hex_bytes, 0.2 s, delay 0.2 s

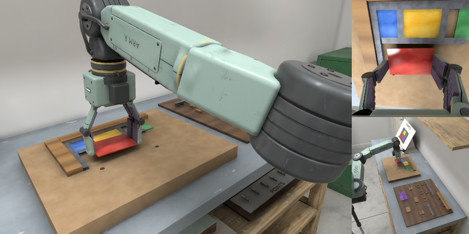R -140 252 478, -8 100 1, 78 5 63, 87. Base. Camera 313, -1 39 92, 100 3 0

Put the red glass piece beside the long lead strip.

80F80386F7EC7EA800598800800800
